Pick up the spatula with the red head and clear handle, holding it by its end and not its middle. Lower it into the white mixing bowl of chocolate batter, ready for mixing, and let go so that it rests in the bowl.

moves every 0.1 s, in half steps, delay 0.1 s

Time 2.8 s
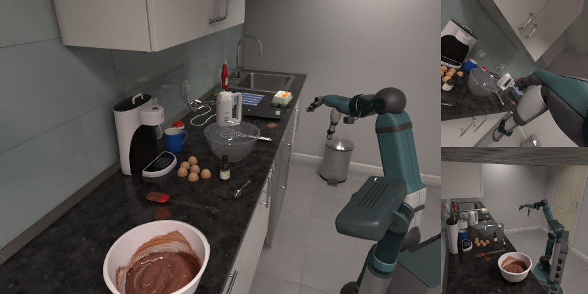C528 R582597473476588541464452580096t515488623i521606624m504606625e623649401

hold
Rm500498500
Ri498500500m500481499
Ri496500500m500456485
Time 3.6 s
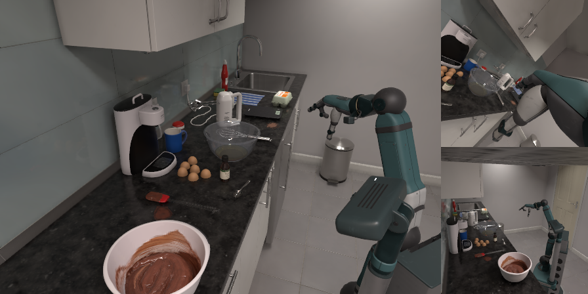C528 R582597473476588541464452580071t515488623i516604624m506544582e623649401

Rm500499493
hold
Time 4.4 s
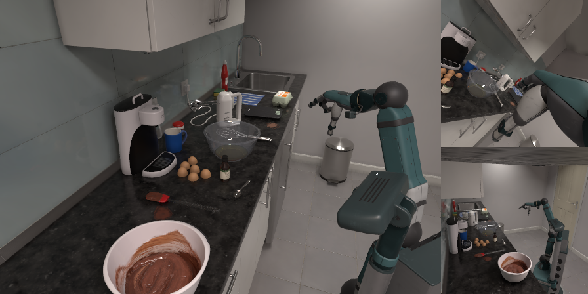C528 R582591473476588541464452580072t515488623i516605624m506544574e623643402

R500450500e493456516
R500450500e490456519
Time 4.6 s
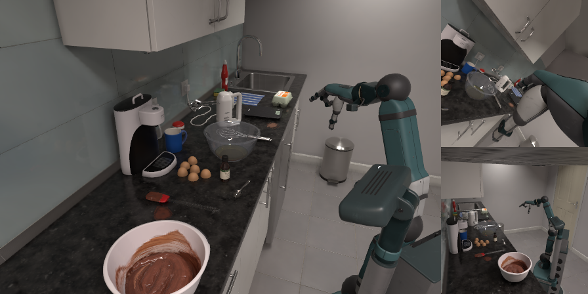C528 R582586473476588541464452580072t515488623i516605624m506544574e622638403

R500456500e496458508
R500460500e500460500
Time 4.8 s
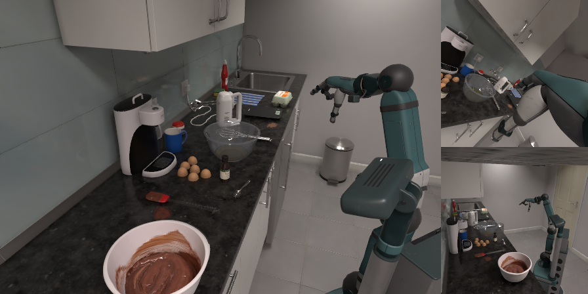C528 R582581473476588541464452580072t515488623i516605624m506544574e621633405

R500460500e500460500
R501462502e502460496
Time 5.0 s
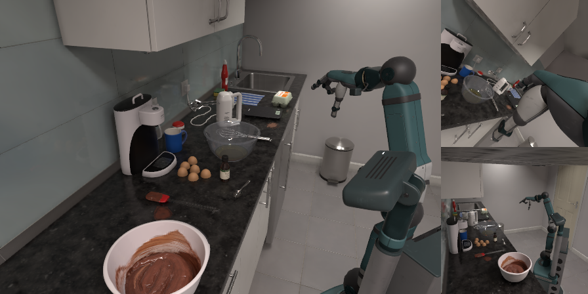C528 R582576473476588541464452580072t515488623i516605624m506544574e621629405

R500460500e502460499
R500460500e500460497
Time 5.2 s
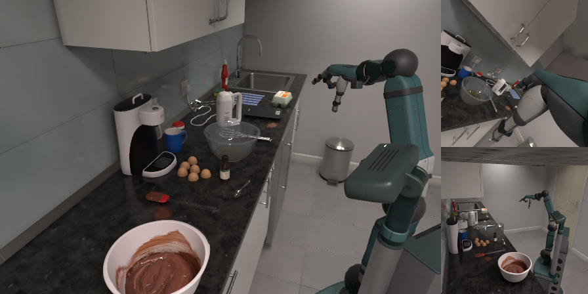C528 R582573473476588541464452580072t515488623i516605624m506544574e621627404

R498460501e500460500
R500460500e502460499
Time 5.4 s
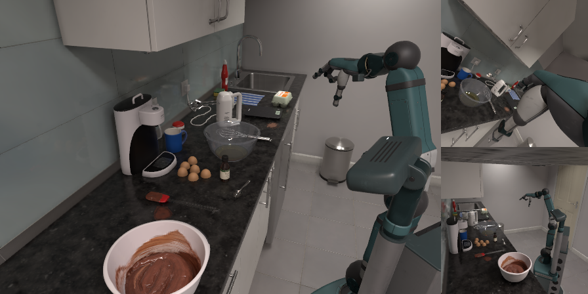C528 R582569473476588541464452580072t515488623i516605624m506544574e621622404

R500458500e498460501
R500460500e500460500
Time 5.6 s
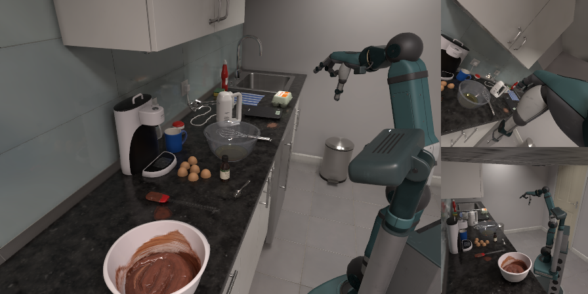C528 R582563473476588541464452580072t515488623i516605624m506544574e621616405

R500462500e502460496
R500460500e500460497
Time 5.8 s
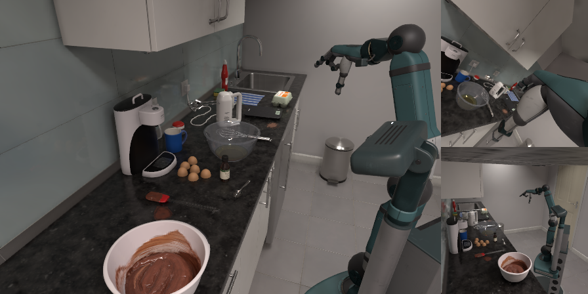C528 R582559473476588541464452580072t515488623i516605624m506544574e621611404

R500458500e498460501
R500458500e500460503
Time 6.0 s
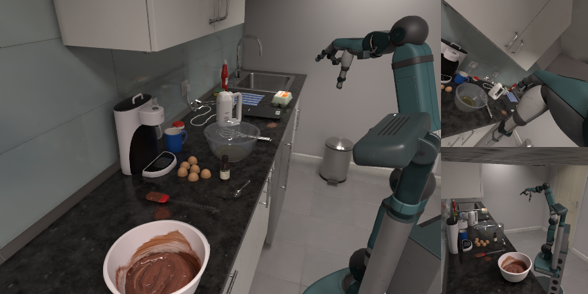C528 R582554473476588541464452580072t515488623i516605624m506544574e621607405

R500460500e500460500
R500460500e502460499
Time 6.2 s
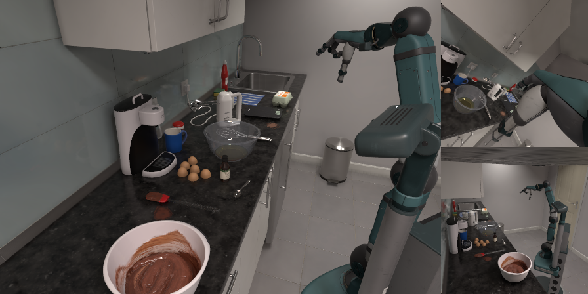C528 R582549473476588541464452580072t515488623i516605624m506544574e621602405

R500460500e502460499
R500460500e502460499
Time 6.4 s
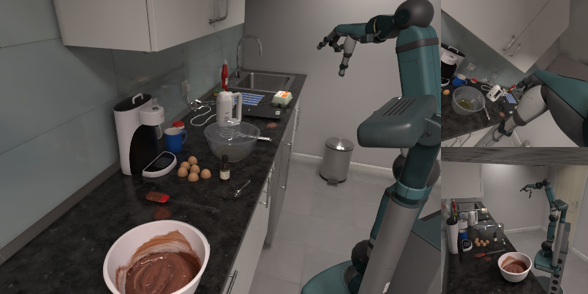C528 R582545473476588541464452580072t515488623i516605624m506544574e621598405

R500460500e500460500
R500462500e502460496
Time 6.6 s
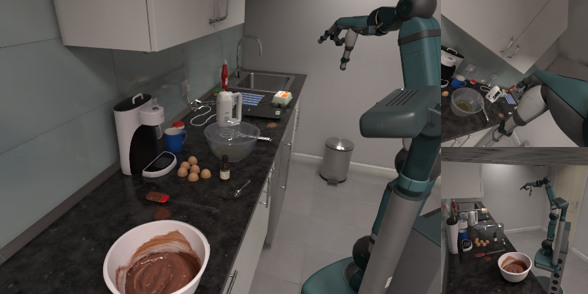C528 R582541473476588541464452580072t515488623i516605624m506544574e621593405

R500462500e503460495
R500464500e507460487
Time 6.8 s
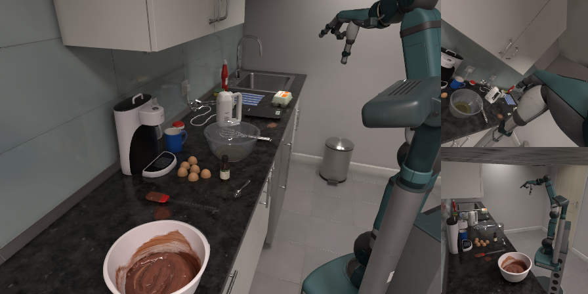C528 R582536473476588541464452580072t515488623i516605624m506544574e621589404

R501474502e512464477
R502482499e507478484
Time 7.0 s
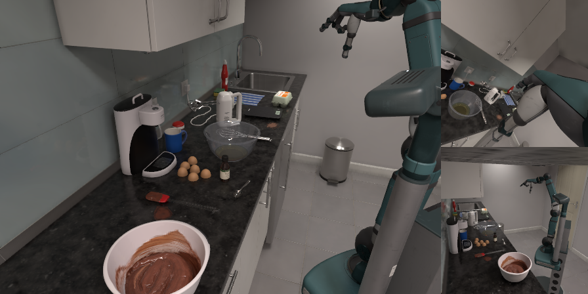C528 R582533473476588541464452580072t515488623i516605624m506544574e623585402

hold
hold
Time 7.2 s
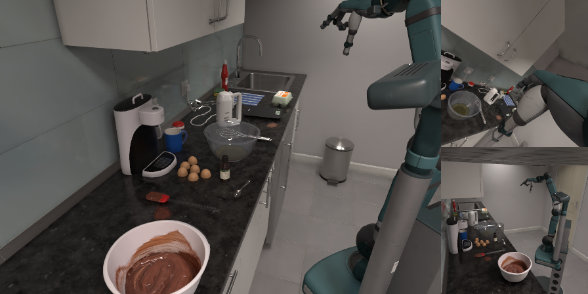C528 R582532473476588541464452580072t515488623i516605624m506544574e623584401

hold
hold
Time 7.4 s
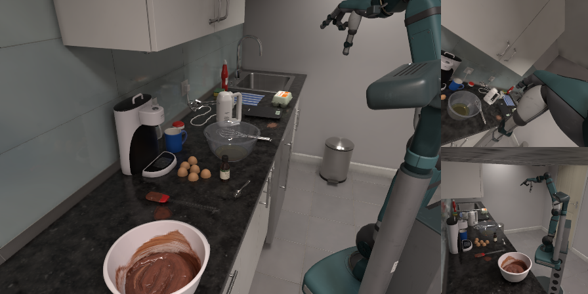C528 R582532473476588541464452580072t515488623i516605624m506544574e623584401

hold
R490508503498498501500t500503501i500497501
R475520505495494504500t500512501i500489501
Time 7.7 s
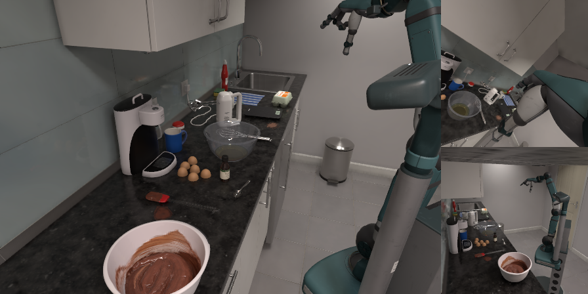C528 R582533473476588541464452580072t515488623i516605624m506544574e623584401

R461534506495492507500i500489501
R445544511492490509500t500511500i500487496
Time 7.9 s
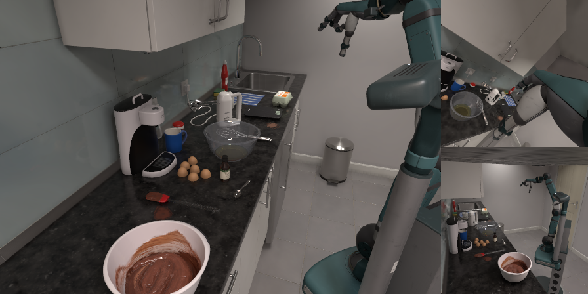C528 R578536473473588539462453580060t515495625i516597625m506544574e625584398

R432548524492490509500t500509496i499487489
R422552537492490509500t500511489i500486483
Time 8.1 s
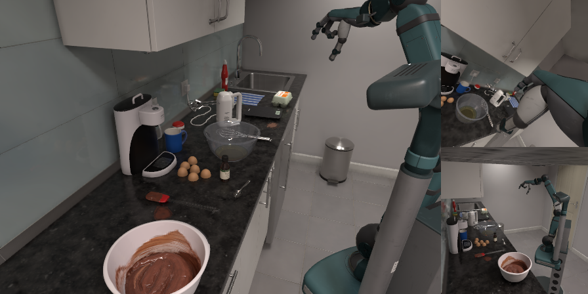C528 R572541475469588535461454580050t515502624i516589623m506544574e627585397

R417558534490490510500t500512483i500493488
R415560525490490510500t501507487i501497493
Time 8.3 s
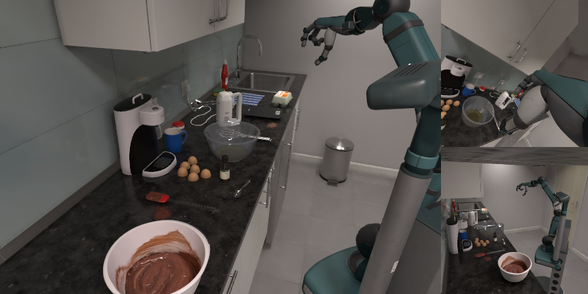C528 R565545478466588532460455580039t515508620i515581614m506544574e627585397

R415562513488490510500t500505492
R414568503488490510500t500503500i501496499m500500499
